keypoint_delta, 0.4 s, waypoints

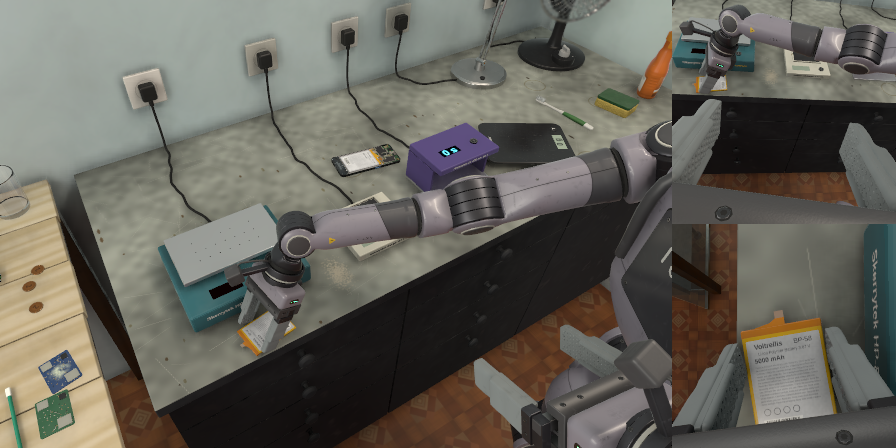R -141 759 473, -37 88 -30, -64 -1 76, 63. L 190 441 241, -35 45 82, 93 3 38, 94. Camera 777, 0 72 70, 100 0 0

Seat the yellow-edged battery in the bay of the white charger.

R504464504495500505504500494 L500500500
